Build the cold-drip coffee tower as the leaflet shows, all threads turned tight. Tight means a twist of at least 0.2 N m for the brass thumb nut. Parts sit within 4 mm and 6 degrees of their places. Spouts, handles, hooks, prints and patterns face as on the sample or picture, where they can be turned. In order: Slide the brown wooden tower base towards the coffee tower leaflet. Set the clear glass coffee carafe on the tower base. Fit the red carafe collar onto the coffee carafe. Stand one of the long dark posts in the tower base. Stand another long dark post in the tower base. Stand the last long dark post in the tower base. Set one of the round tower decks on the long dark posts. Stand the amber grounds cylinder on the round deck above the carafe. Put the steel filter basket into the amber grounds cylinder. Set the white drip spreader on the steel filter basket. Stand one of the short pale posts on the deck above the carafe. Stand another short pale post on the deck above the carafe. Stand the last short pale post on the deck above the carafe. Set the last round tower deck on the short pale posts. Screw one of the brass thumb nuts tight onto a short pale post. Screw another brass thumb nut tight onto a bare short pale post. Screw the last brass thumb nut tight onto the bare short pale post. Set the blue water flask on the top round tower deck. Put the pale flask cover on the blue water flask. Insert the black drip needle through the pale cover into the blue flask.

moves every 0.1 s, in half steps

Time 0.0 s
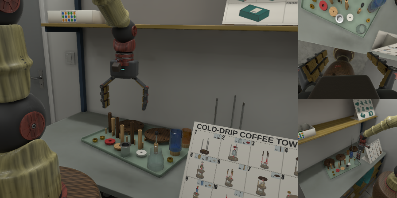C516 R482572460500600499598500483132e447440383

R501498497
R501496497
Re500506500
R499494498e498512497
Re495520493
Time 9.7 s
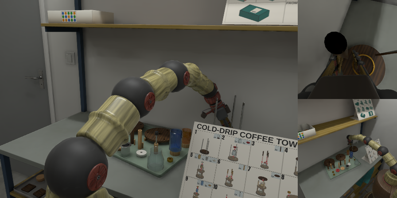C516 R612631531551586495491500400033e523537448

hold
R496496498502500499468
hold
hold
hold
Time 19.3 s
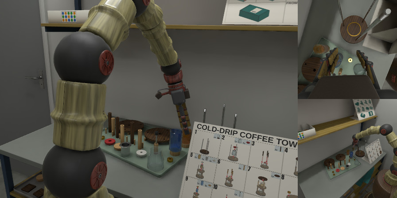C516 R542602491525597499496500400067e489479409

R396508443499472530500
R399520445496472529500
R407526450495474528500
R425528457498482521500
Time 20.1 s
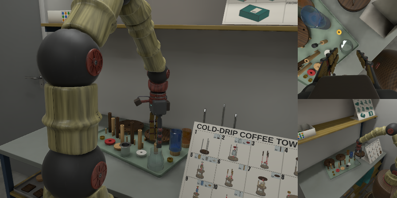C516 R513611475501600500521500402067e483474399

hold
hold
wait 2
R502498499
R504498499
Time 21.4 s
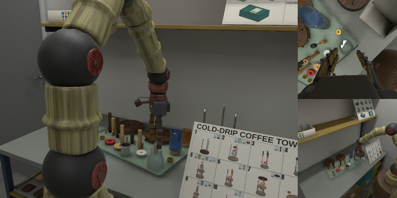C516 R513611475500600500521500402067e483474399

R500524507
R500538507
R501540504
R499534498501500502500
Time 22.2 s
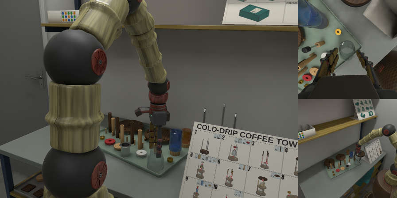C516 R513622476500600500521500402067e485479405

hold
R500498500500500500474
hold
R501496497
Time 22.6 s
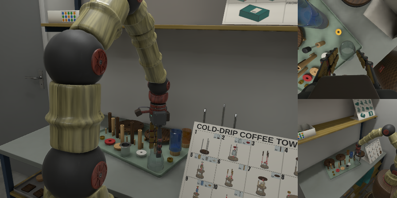C516 R513622477500600500521500402067e486479406

hold
hold
hold
hold
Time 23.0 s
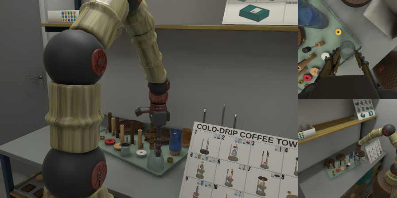C516 R513622476500600500521500402050e485479406

R499498498
hold
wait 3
R499484498
R501470497
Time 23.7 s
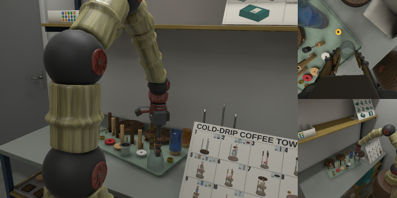C516 R513621476500600500521500402050e485478405

R510454493
R524446489
R550444495499494503500
R574448505498488504500
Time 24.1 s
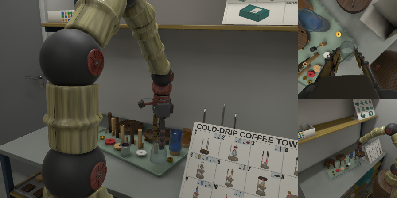C516 R518611475499600500523500403050e485475400

R589456524497482507500
R595466539496476508500
R594474552497472507500
R592480556499470506500
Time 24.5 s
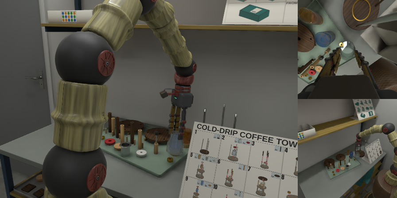C516 R537604483493600497538500408050e496480408

R592482553501470502500
R594482549502472499500
R593484536502474496500
R588488519503476493500
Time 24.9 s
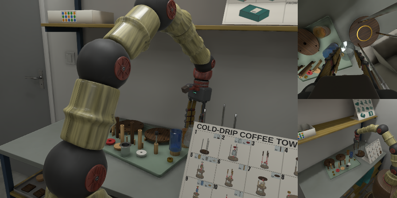C516 R557602494492600495556500417050e507488417

R583494489506476491500
R574498464507478493500
R562508438507480493500
R550518432506482491500
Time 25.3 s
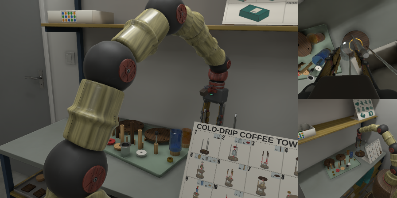C516 R573603488497600499569501428050e513489414

R533528441503488493500
R518534459
R508530480
R500522493
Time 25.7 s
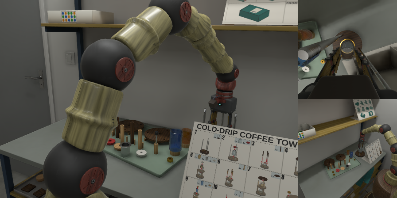C516 R579610479500600500573500431050e515489411

hold
R495498496
hold
hold
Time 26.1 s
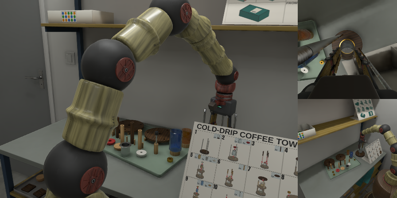C516 R579611479500600500573500431050e516490411

hold
hold
R497496499
R494496499
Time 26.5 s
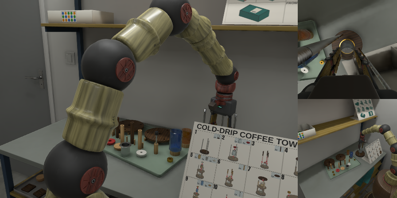C516 R579611479500600500573500431050e516490411

hold
hold
hold
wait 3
R498502497
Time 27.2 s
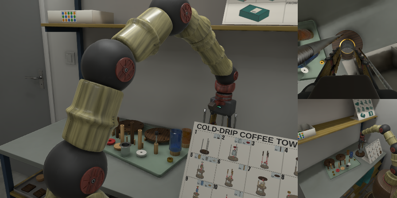C516 R578611479500600500573500431050e515490411

R498508497
R496512498
R496508498
R496508498
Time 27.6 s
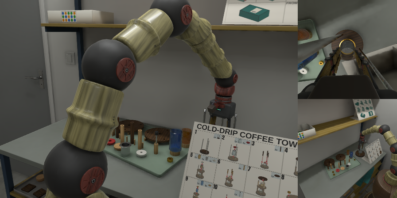C516 R578614479500600500573500431050e516491412

R498508497
R498510497
R499510498
R497506499
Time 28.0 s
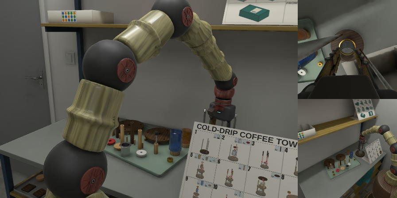C516 R578617479500600500573500431050e517492412

hold
hold
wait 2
R499498498500500500512
hold
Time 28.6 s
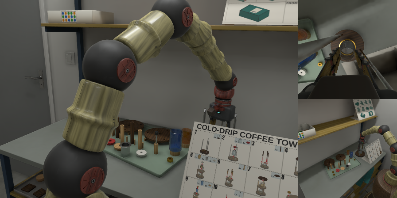C516 R578617479500600500573500431050e517492412

hold
hold
hold
R496496498
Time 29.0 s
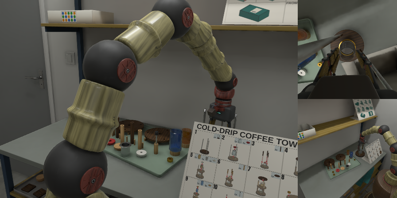C516 R578617479500600499573500431062e517492413

hold
hold
hold
hold
R499482498502500499511
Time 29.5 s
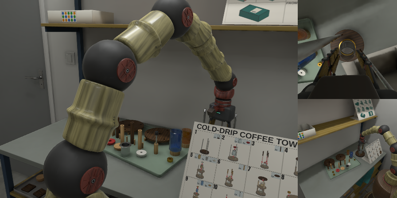C516 R578617479500600500573500431062e517492412

R497468499
R494456502
R487456509
R468452531
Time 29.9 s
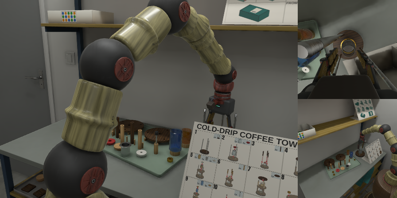C516 R577609480500600500573500431072e514489411

R447452551
R426458563
R412466565
R401474558
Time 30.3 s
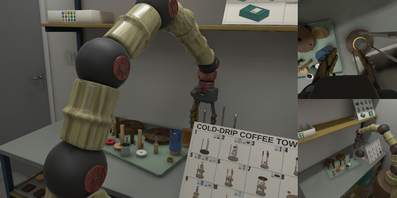C516 R561602494501600500573499431073e507487414

R396482550501504502500
R390492537499512503500
R386498532499520503500
R386502528499524503500
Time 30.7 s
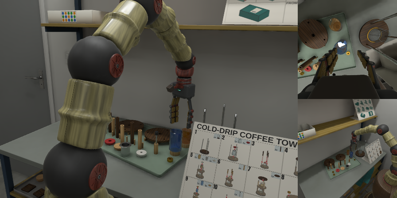C516 R538601502500600499565499424073e497484417

R383504524499526503500
R383504524501528504500
R384504526501528504500
R388500528499528503500
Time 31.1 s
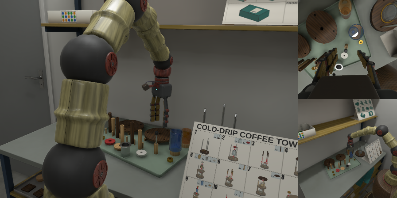C516 R514602508499600499549500413073e488483418

R388498531499528503500
R387498534501528502500
R390498534501526502500
R391500536501526502500
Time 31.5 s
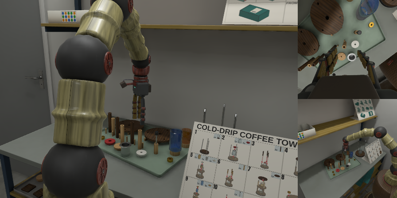C516 R491602515499600499531499405073e478483422

R392504537501528502500
R393514539501528502500
R396524540501528502500
R404540537502526499500
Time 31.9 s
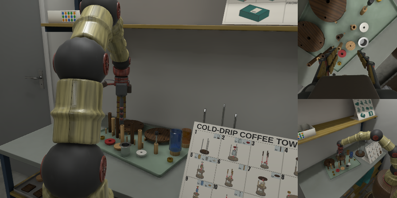C516 R468607523499600499511499401073e469487428

R412554534502526499500
R430572526501520502500
R450580520501514502500
R474576511
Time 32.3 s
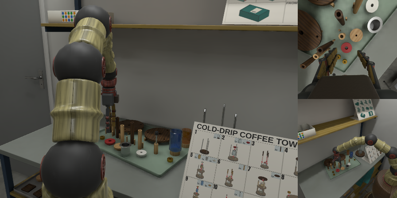C516 R454622529501600499498499400073e462496437

R488562503
R497542499
R501524497
R502510499
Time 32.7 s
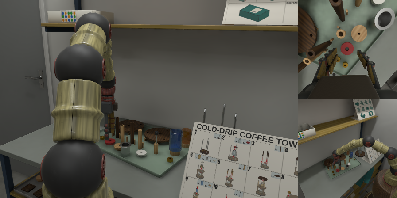C516 R453631529500600500498500400073e461501441

hold
hold
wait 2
R502496496
R507496495
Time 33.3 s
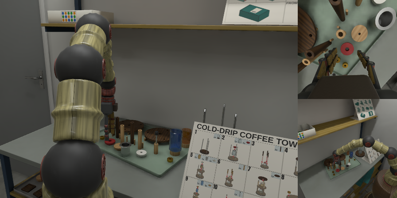C516 R453631529500600500498500400073e461502441

hold
hold
R501496497
hold
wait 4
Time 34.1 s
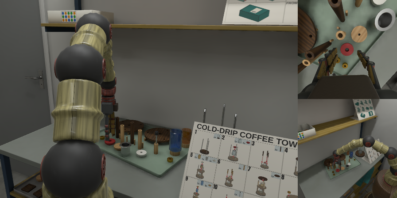C516 R454631529500600500498500400073e461501441

R506506498
R511516498
R509528496
R504530499
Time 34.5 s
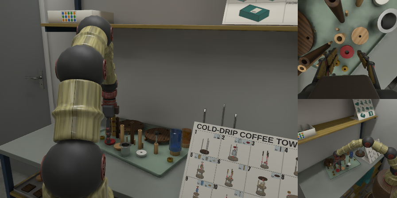C516 R455636529500600500498500400073e462503443

R502524499
R502514499
hold
hold
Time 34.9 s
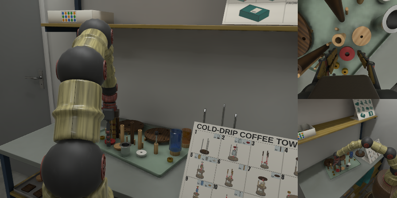C516 R455639529500600500498500400073e462506444

R501496497
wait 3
R502496499500500500474
hold
hold
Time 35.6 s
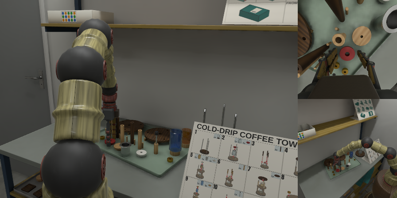C516 R455639529500600500498500400073e462506444

hold
hold
hold
hold
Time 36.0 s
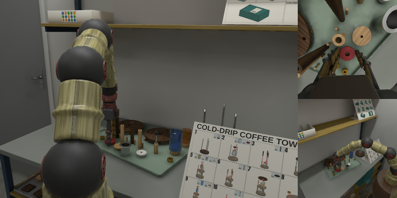C516 R455639529500600500498500400055e462506444

hold
hold
hold
R501496497500500500490
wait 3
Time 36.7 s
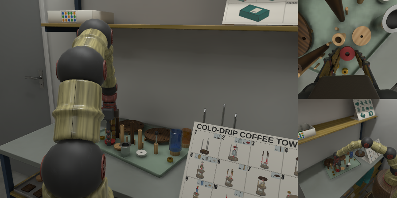C516 R455639529500600500498500400054e461506444

hold
hold
R502482496
R501466494
R501436484502498499500
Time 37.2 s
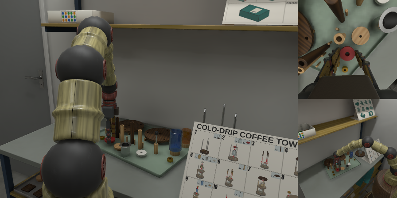C516 R455635529500600500498500400054e462504443

R501416470500496500500
R509406450500490500500
R520414433500484500500
R542426427499480498500
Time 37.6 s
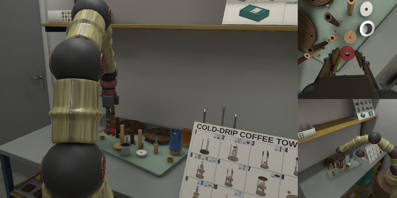C516 R458617518500600502507501400054e463491430

R565436431497480499500
R586450446497480499500
R599462461497478499500
R607470473498478497500
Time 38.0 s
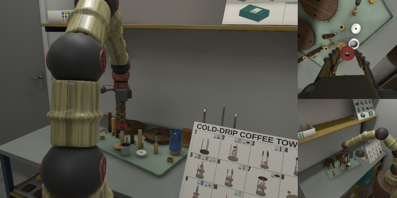C516 R475608508500600501522500402054e469482419

R612476479498478497500
R614478485499480498500
R616480489499480498500
R617482490501478497500
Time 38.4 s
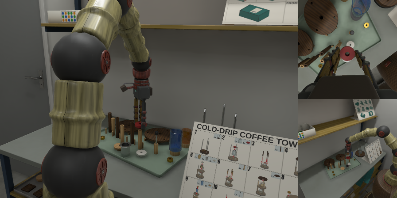C516 R499604506501600500536500407054e478481416

R614484490501478497500
R614486490500480500500
R615488491500480500500
R616492489499478498500
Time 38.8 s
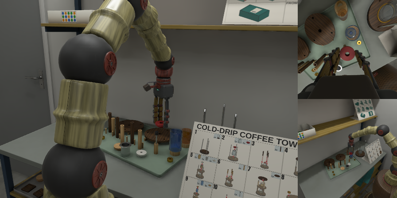C516 R522602505500600500550500413054e488482416

R614492485501478497500
R611492482501480497500
R610494476500480500500
R608498470499480498500
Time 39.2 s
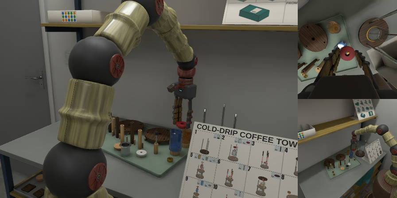C516 R546601501499600500563500422054e498485417

R605500462499480498500
R601502453499480498500
R595506444499484498500
R584510438501490497500
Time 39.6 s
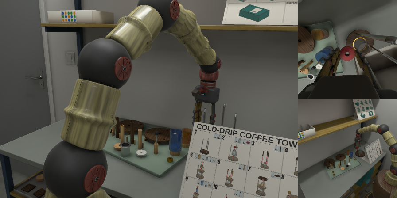C516 R567603491499600499572500431054e508488415

R571514437
R553514442499498498500
R536516453
R521516471
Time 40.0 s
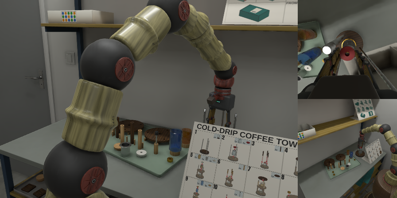C516 R578607480500600499573500432054e514488411

R509512484
R500504493
hold
hold
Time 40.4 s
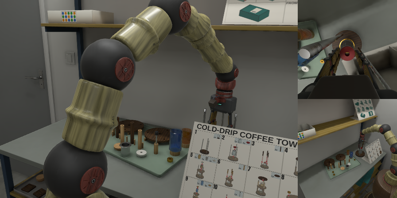C516 R579608479500600499573499432054e515489411

hold
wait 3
R494498499
hold
R494496499
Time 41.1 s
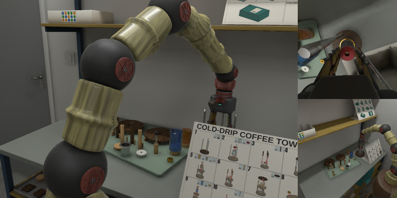C516 R578609479500600499573499432054e515489411

hold
hold
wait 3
R499502498
R499506498
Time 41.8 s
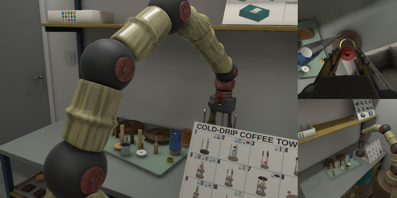C516 R578609479500600499573499432054e515489411

R498508497
R496506498
R496506498
R497508499
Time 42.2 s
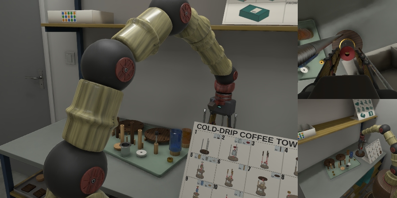C516 R578611479500600499573499432054e515490411

R499510498
R499510498
R498506497
hold
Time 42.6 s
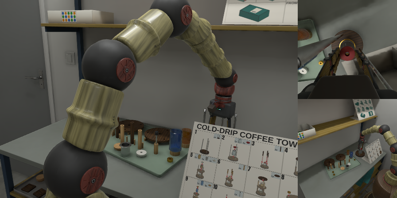C516 R578614479500600499573499432054e516491412

hold
R497498499500500500514
hold
hold
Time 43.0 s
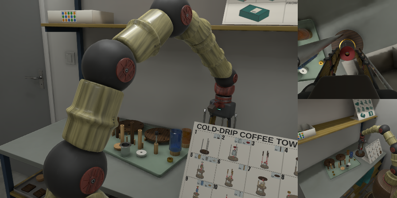C516 R578614479500600499573500432054e516491412

R498498497
hold
hold
hold
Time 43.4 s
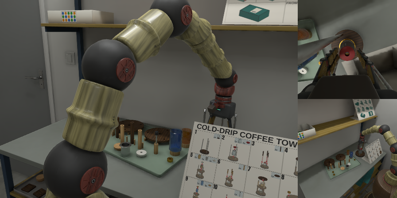C516 R578614479500600499573500432068e516491412

hold
R497484499
R497472499
R493464505
